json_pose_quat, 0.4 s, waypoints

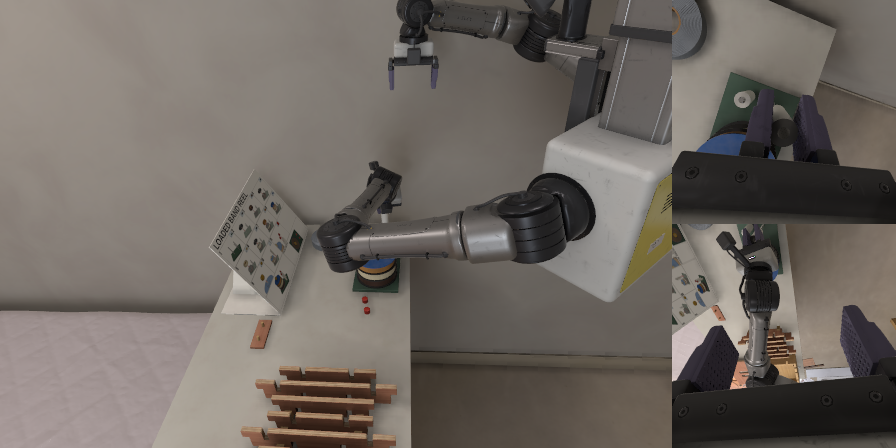R 546 29 574, 0 7 -100, -66 -75 -5, 94. L 610 98 191, 47 -31 -83, -54 -84 0, 21. Base. Camera -307 816 987, 70 -41 -59, -57 -81 -12
{"right": {"position": [0.546, 0.029, 0.574], "rotation": [0.030, -0.936, 0.351, 0.014], "gripper": 0.094}, "left": {"position": [0.610, 0.098, 0.191], "rotation": [0.084, 0.918, -0.269, 0.280], "gripper": 0.021}, "base": [0.000, 0.000, 0.000]}

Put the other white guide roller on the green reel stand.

{"left": {"position": [0.610, 0.099, 0.183], "rotation": [0.081, 0.918, -0.270, 0.277], "gripper": 0.008}}
